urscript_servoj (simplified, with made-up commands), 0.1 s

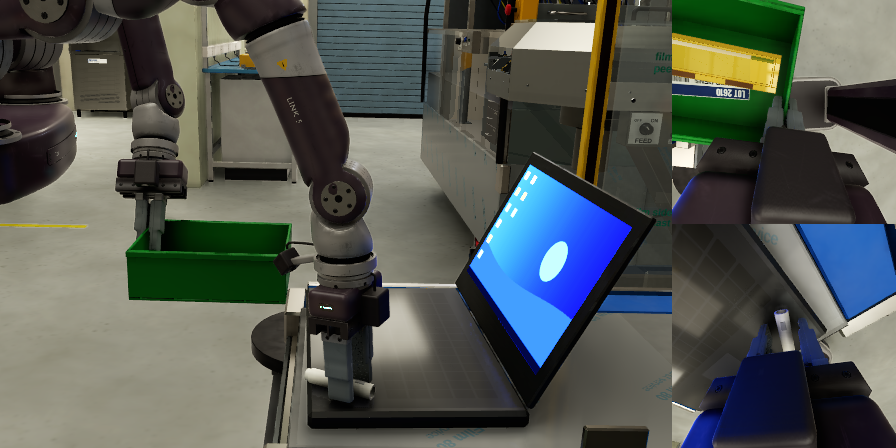R joints 22 71 -7 92 -4 20 21, 493 -368 812, 6 -5 -100, -64 -77 0, 40. L joints -35 0 75 90 84 26 -148, 259 -67 894, -9 -46 -88, -98 20 0, 8. Torso joints 756. Camera 311 -1056 1206, 22 94 -28, 98 -22 2
right: servoj([0.3828, 1.2423, -0.1264, 1.6070, -0.0619, 0.3428, 0.3722])
right: rq_move(147)
left: servoj([-0.6079, 0.0066, 1.3083, 1.5697, 1.4733, 0.4476, -2.5848])
left: rq_move(233)
set_torso([0.756])

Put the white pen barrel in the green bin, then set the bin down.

right: servoj([0.3829, 1.2441, -0.1273, 1.6039, -0.0591, 0.3471, 0.3696])
right: rq_move(215)
left: servoj([-0.6077, -0.0009, 1.3150, 1.5683, 1.4796, 0.4470, -2.5921])
left: rq_move(239)
